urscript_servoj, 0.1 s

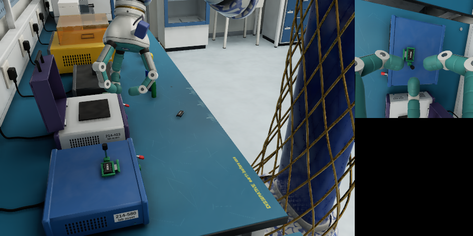R joints -10 14 -31 21 -40 -35 48, 695 342 1060, 24 39 -89, 92 -37 9, 30, tips 0 -23 132, 20 11 132, -20 11 132. Torso joints 668. Camera 729 915 1328, -22 -84 -50, -97 26 -1
servoj([-0.1808, 0.2435, -0.5462, 0.3603, -0.6901, -0.6139, 0.8315])
rq_move(201)
set_thumb([0.000, -0.023, 0.132])
set_index([0.020, 0.011, 0.132])
set_middle([-0.020, 0.011, 0.132])
set_torso([0.668])

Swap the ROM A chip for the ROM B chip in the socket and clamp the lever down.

servoj([-0.0333, 0.2577, -0.5280, 0.3140, -0.4918, -0.6141, 1.3924])
